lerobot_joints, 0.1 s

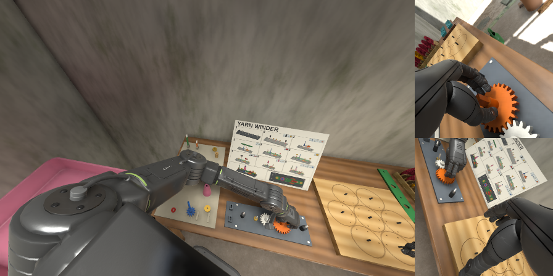R joints -30 77 23 94 111 -65 -65, 400 -463 209, 0 0 -100, 58 82 0, 81, tips 13 -10 103, 18 89 104, 3 90 105, -11 90 102, -24 88 86. L joints 53 6 -93 82 48 -41 4, 402 -163 53, 5 -2 -100, -20 98 -3, 25, tips 13 -21 104, 20 -58 105, 6 -59 105, -8 -34 53, -18 -33 49. Torso joints 808. Base. Camera 123 36 700, 61 34 -72, 49 -87 0
{"right_j1.pos": -29.6, "right_j2.pos": 76.7, "right_j3.pos": 23.3, "right_j4.pos": 93.9, "right_j5.pos": 111.3, "right_j6.pos": -65.3, "right_j7.pos": -65.3, "right_grip.pos": 100, "right_thumb_x.pos": 12.6, "right_thumb_y.pos": -10.5, "right_thumb_z.pos": 103.3, "right_index_x.pos": 17.7, "right_index_y.pos": 89.1, "right_index_z.pos": 104.2, "right_middle_x.pos": 3.3, "right_middle_y.pos": 89.7, "right_middle_z.pos": 105.3, "right_ring_x.pos": -10.5, "right_ring_y.pos": 90.0, "right_ring_z.pos": 102.1, "right_little_x.pos": -23.7, "right_little_y.pos": 87.9, "right_little_z.pos": 85.7, "left_j1.pos": 52.6, "left_j2.pos": 6.2, "left_j3.pos": -93.0, "left_j4.pos": 82.2, "left_j5.pos": 47.9, "left_j6.pos": -40.6, "left_j7.pos": 4.1, "left_grip.pos": 31, "left_thumb_x.pos": 12.7, "left_thumb_y.pos": -20.6, "left_thumb_z.pos": 104.2, "left_index_x.pos": 20.0, "left_index_y.pos": -58.1, "left_index_z.pos": 105.1, "left_middle_x.pos": 5.6, "left_middle_y.pos": -58.6, "left_middle_z.pos": 105.3, "left_ring_x.pos": -8.4, "left_ring_y.pos": -34.0, "left_ring_z.pos": 52.8, "left_little_x.pos": -17.8, "left_little_y.pos": -32.9, "left_little_z.pos": 49.1, "t1.pos": 808.4, "forward.pos": 0.0, "left.pos": 0.0, "turn_left.pos": 0.0}

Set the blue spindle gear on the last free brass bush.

{"right_j1.pos": -29.6, "right_j2.pos": 76.7, "right_j3.pos": 23.2, "right_j4.pos": 94.0, "right_j5.pos": 111.3, "right_j6.pos": -65.2, "right_j7.pos": -65.3, "right_grip.pos": 100, "right_thumb_x.pos": 12.5, "right_thumb_y.pos": -10.3, "right_thumb_z.pos": 103.3, "right_index_x.pos": 17.8, "right_index_y.pos": 89.0, "right_index_z.pos": 104.3, "right_middle_x.pos": 3.3, "right_middle_y.pos": 89.6, "right_middle_z.pos": 105.3, "right_ring_x.pos": -10.6, "right_ring_y.pos": 89.9, "right_ring_z.pos": 102.2, "right_little_x.pos": -23.7, "right_little_y.pos": 87.8, "right_little_z.pos": 85.8, "left_j1.pos": 57.2, "left_j2.pos": 10.0, "left_j3.pos": -91.3, "left_j4.pos": 92.8, "left_j5.pos": 48.9, "left_j6.pos": -47.0, "left_j7.pos": 8.8, "left_grip.pos": 36, "left_thumb_x.pos": 12.7, "left_thumb_y.pos": -18.8, "left_thumb_z.pos": 104.2, "left_index_x.pos": 20.0, "left_index_y.pos": -60.4, "left_index_z.pos": 105.0, "left_middle_x.pos": 5.5, "left_middle_y.pos": -60.2, "left_middle_z.pos": 105.3, "left_ring_x.pos": -8.4, "left_ring_y.pos": -34.1, "left_ring_z.pos": 54.2, "left_little_x.pos": -17.8, "left_little_y.pos": -32.9, "left_little_z.pos": 50.1, "t1.pos": 809.1, "forward.pos": 0.1, "left.pos": 0.0, "turn_left.pos": 0.0}
